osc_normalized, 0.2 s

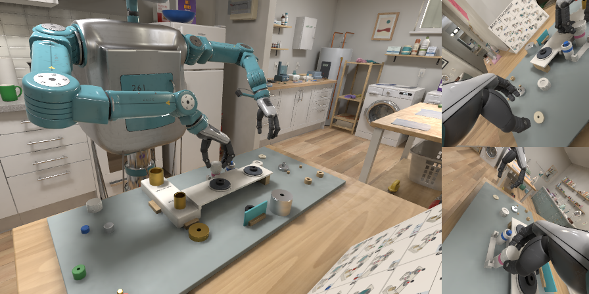R 422 45 94, 1 1 -100, 51 86 2, 30, tips 15 24 124, 24 68 126, 6 69 126. L 397 342 122, 2 -1 -100, -97 26 -2, 52, tips 15 -13 124, 24 -80 125, 6 -80 126. Base. Camera 898 -439 436, -63 67 -39, 71 70 5

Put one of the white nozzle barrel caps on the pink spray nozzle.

[0.002, 0.006, 0.000, 0.000, 0.000, -0.562, 0.67, 0.000, 0.000, 0.000, 0.000, 0.000, 0.000, -0.003, -0.006, 0.002, 0.000, 0.000, 0.000, 0.000, 0.000, 0.000, -0.09, 0.000, 0.000, 0.000, 0.000, 0.000, 0.000, 0.000, 0.000, 0.000, 0.000, 0.000, 0.000]
